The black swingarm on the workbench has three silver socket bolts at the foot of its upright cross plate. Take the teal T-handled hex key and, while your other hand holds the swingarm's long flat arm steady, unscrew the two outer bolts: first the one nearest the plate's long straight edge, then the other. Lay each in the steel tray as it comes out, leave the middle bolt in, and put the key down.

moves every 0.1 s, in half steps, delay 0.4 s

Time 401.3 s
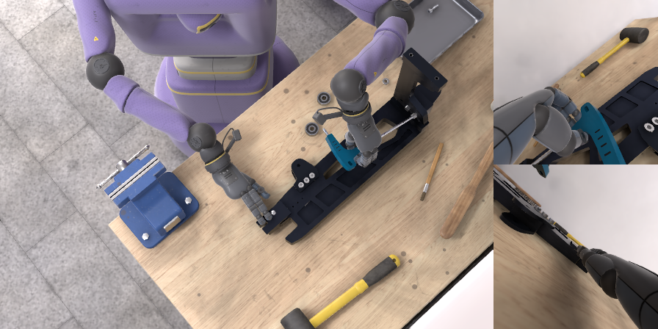C570 R477921374523591466549459423026t551588563i526630584m507630584e394881449 L540891391489599506439489578011t517475605i526449606m507449606e569873468

Ri494487513m494488512
Ri494487513m494487512 L499498503497500499500
Ri494487513m494487513 L497504504489500492500
Ri494486513m494487513 L495508504479500483500
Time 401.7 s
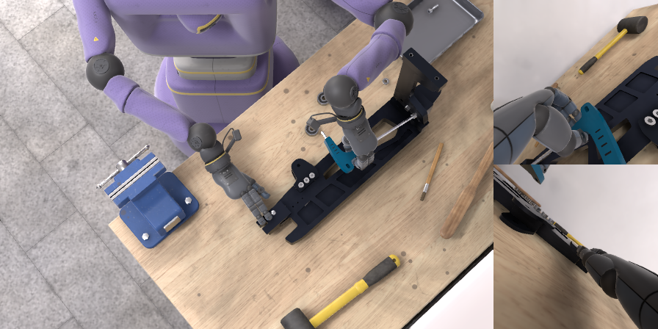C570 R477921374523591466549459423026t551588563i526630584m507630584e394881449 L540892391492599507440490579011t517475605i526449606m507449606e568873467

Ri494486513m494487513 L497502504461496474500
Ri494486513m494487513 L499492503442490468500
Ri494486513m494487513 L499490503434486463500
Ri494486513m494487513 L501490502433486461500
Ri494486513m494487513 L500492500437486461500
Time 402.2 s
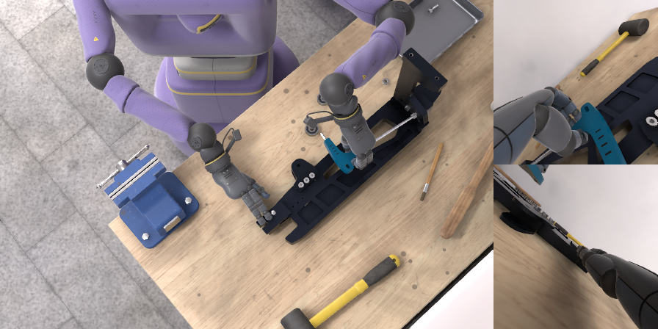C570 R477921374523591466549459423026t551588563i526630584m507630584e394881449 L540894391504599491438510578011t517475605i526449606m507449606e571875470

Ri494486513m494487513 L499492498442486466500
Ri494486513m494487513 L497494499453488471500
Ri494486513m494487513 L496496502467492478500e488514488
Ri494486513m494487513 L496500500488494488500
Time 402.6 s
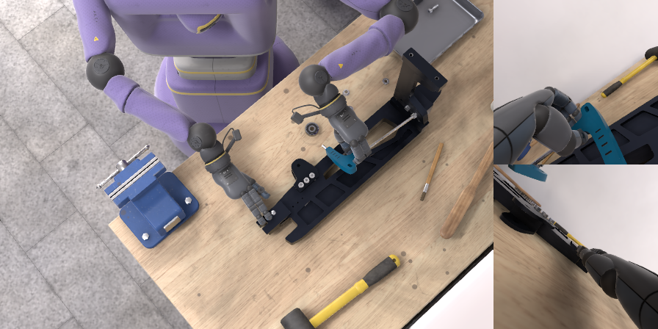C570 R477921374523591466549459423026t551588563i526630584m507630584e394881449 L541892390532579448441559555011t517475605i526449606m507449606e572880474

Ri494486513m494487513 L496504497507498497500
Ri494486513m494487513 L493506494512500501500
Ri494486513m494487513 L491500495507500501500
Ri494486513m494487513 L491496495502500504500
